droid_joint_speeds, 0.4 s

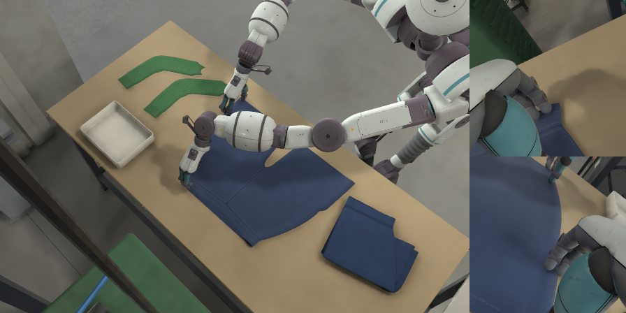R joints 80 68 -71 109 60 -45 21, 695 -318 32, 0 0 -100, 90 43 0, 70, tips 22 13 153, 30 103 155, 6 104 155. L joints 94 -9 -60 31 15 -80 81, 983 -73 32, 0 0 -100, -76 -65 0, 70, tips 21 -13 153, 30 -103 155, 6 -103 155. Torso joints 453. Base. Camera 1100 779 1677, -16 -46 -88, -93 37 -2

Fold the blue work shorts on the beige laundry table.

[-0.02, -0.01, 0.00, -0.01, -0.02, 0.02, 0.00, 0.42, 0.000, 0.000, 0.000, 0.000, 0.000, 0.000, 0.000, 0.000, 0.000, -0.01, -0.01, 0.00, -0.03, -0.01, 0.03, 0.00, 0.41, 0.000, 0.000, 0.000, 0.000, 0.000, 0.000, 0.000, 0.000, 0.000, 0.000, 0.000, 0.000, 0.000]
